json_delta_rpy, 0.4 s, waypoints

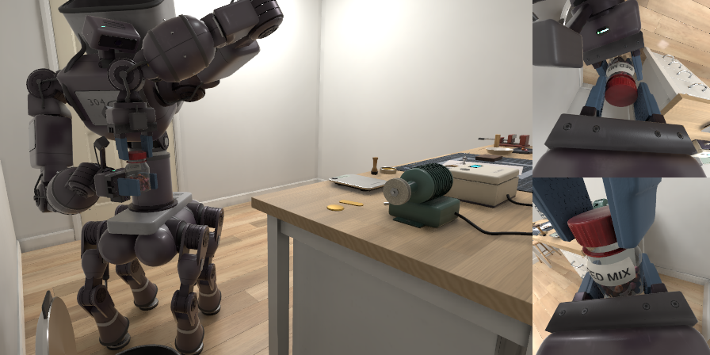R 543 252 822, 19 98 0, 98 -19 -1, 52. L 540 237 896, -1 1 -100, -77 64 1, 44. Camera 1245 645 1005, -97 -13 -22, -13 99 -1

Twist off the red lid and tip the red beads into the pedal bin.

{"right": {"position": {"x": -1.2, "y": -0.8, "z": 0.5}, "rotation": {"roll": 0.4, "pitch": -0.1, "yaw": 0.0}, "grip": 0.45}, "left": {"position": {"x": 1.9, "y": -0.1, "z": 3.2}, "rotation": {"roll": -0.5, "pitch": -0.3, "yaw": 37.4}, "grip": 0.37}}
